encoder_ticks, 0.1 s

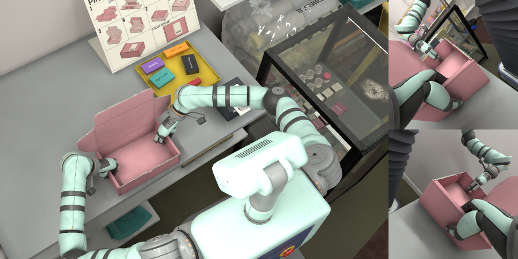R joints 66 32 -70 76 119 -64 -38, 472 -5 883, -1 1 -100, -15 99 2, 4, tips 13 33 102, 15 49 104, 4 49 101. L joints 28 45 -22 95 108 -93 -27, 445 221 883, 0 0 -100, -14 99 0, 5, tips 12 -27 104, 18 -43 104, 3 -45 105. Torso joints 301. Base. Camera -184 380 2340, 39 -30 -87, -50 -86 7
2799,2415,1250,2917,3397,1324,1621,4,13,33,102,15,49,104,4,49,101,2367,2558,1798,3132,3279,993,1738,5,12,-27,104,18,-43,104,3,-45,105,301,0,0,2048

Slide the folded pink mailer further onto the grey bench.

2796,2434,1259,2918,3402,1329,1623,0,15,50,95,16,39,101,4,42,97,2423,2520,1784,3066,3291,958,1720,0,16,-52,93,17,-29,97,4,-38,101,301,0,0,2048
